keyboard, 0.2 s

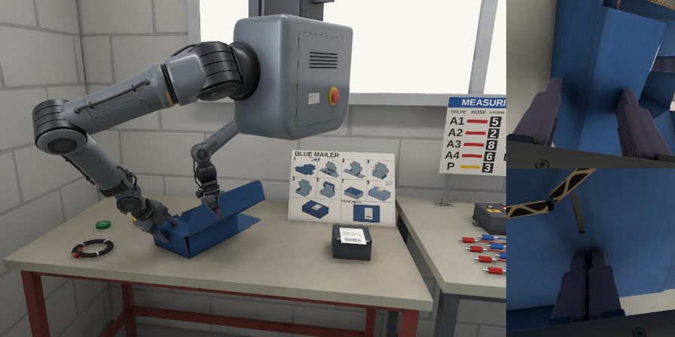R -123 580 1345, 28 94 -19, 57 0 82, 7. L -281 520 1149, 40 75 53, 45 -66 60, 53. Base. Camera 599, 0 26 97, 100 0 0

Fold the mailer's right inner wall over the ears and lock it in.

R> x1 L> d12 r3 w16 k5 j3 x3
